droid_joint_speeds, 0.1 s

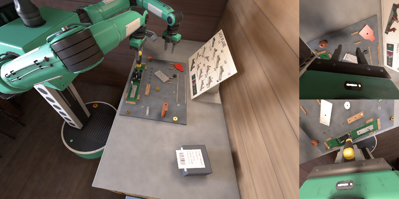R joints 117 -7 -100 87 -61 80 92, 450 185 221, -1 0 -100, -6 -100 0, 28. L joints 109 64 -109 97 98 -87 -79, 584 424 144, 1 0 -100, 94 -35 1, 47. Torso joints 608. Base. Camera 694 -435 716, -15 57 -81, 95 31 4

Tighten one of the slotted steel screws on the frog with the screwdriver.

[-0.18, 0.04, 0.19, 0.02, -0.23, 0.18, -1.49, 1.00, 0.00, 0.00, 0.00, 0.01, 0.00, 0.00, 0.01, 0.58, 0.000, 0.000, 0.000, 0.00]
